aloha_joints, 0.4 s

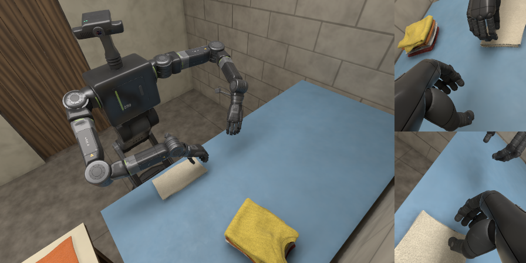R joints 62 17 -82 95 68 -52 -9, 382 107 858, 0 4 -100, 12 99 4, 29, tips 15 25 125, 21 69 125, 4 68 125, -12 70 122, -28 72 109. L joints 75 82 -87 107 110 -49 -37, 394 333 930, -8 -6 -100, -61 79 0, 46, tips 15 -16 124, 21 -77 125, 4 -78 125, -13 -77 122, -27 -80 109. Torso joints 325. Base. Camera 956 -282 1712, -59 42 -69, 65 75 -9
[1.310, 1.424, -1.517, 1.864, 1.921, -0.859, -0.643, 0.48, 0.015, -0.016, 0.124, 0.021, -0.077, 0.125, 0.004, -0.078, 0.125, -0.013, -0.077, 0.122, -0.027, -0.080, 0.109, 1.080, 0.291, -1.436, 1.664, 1.183, -0.912, -0.152, 0.30, 0.015, 0.025, 0.125, 0.021, 0.069, 0.125, 0.004, 0.068, 0.125, -0.012, 0.070, 0.122, -0.028, 0.072, 0.109, 0.325, 0.000, 0.000, 0.000]

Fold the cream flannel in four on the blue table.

[1.309, 1.421, -1.514, 1.856, 1.932, -0.864, -0.663, 0.48, 0.015, -0.016, 0.125, 0.021, -0.077, 0.125, 0.004, -0.078, 0.125, -0.013, -0.078, 0.122, -0.028, -0.080, 0.109, 1.079, 0.288, -1.436, 1.662, 1.187, -0.911, -0.161, 0.30, 0.014, 0.024, 0.124, 0.021, 0.069, 0.125, 0.004, 0.069, 0.125, -0.013, 0.069, 0.122, -0.028, 0.072, 0.109, 0.325, 0.000, 0.000, 0.000]
